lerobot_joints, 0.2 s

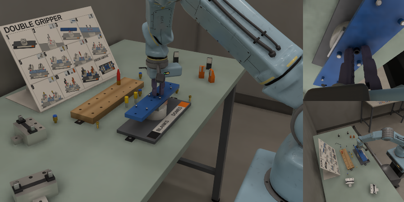R joints -3 50 -43 101 31 55 -32, 535 -224 86, 0 0 -100, -70 -71 0, 12. Torso joints 575. Base. Camera 94 651 549, 41 -79 -45, -88 -47 2
{"j1.pos": -3.1, "j2.pos": 49.9, "j3.pos": -43.1, "j4.pos": 101.4, "j5.pos": 30.6, "j6.pos": 55.4, "j7.pos": -32.4, "grip.pos": 17, "t1.pos": 575.5, "forward.pos": 0.0, "left.pos": 0.0, "turn_left.pos": 0.0}

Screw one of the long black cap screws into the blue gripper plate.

{"j1.pos": -1.8, "j2.pos": 48.3, "j3.pos": -41.2, "j4.pos": 101.4, "j5.pos": 28.1, "j6.pos": 54.6, "j7.pos": -37.6, "grip.pos": 17, "t1.pos": 575.5, "forward.pos": 0.0, "left.pos": 0.0, "turn_left.pos": 0.0}
